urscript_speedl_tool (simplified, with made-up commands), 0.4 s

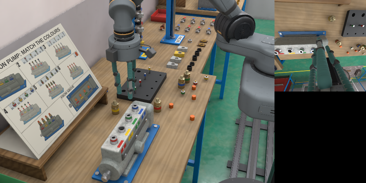R -53 575 863, 0 100 0, -36 0 93, 41. Base. Camera 1512, -2 56 83, 100 3 0

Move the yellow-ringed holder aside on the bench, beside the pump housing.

speedl(in_tool([0.027, 0.177, 0.120, 0.01, -0.01, 0.19]), a=5)
rq_move(173)
set_base([0.000, 0.000, 0.000])
